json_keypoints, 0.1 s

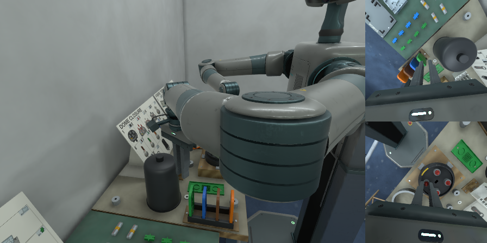R 366 -32 115, 0 0 -100, 83 56 0, 16. L 501 299 192, 0 0 -100, 83 -56 0, 16. Base. Camera 373 785 601, 22 -88 -41, -97 -22 -4
{"right": {"points": [366.5, -31.6, 234.9, 351.2, -41.7, 114.9, 381.3, -21.4, 114.9]}, "left": {"points": [501.8, 299.4, 311.8, 516.6, 288.6, 191.8, 486.4, 309.0, 191.8]}, "base": [0.0, 0.0, 0.000]}

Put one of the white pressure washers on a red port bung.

{"right": {"points": [382.6, -65.4, 256.2, 367.2, -75.5, 136.2, 397.4, -55.2, 136.2]}, "left": {"points": [501.6, 299.4, 311.9, 516.4, 288.5, 192.0, 486.2, 309.0, 191.9]}, "base": [0.0, 0.1, 0.000]}
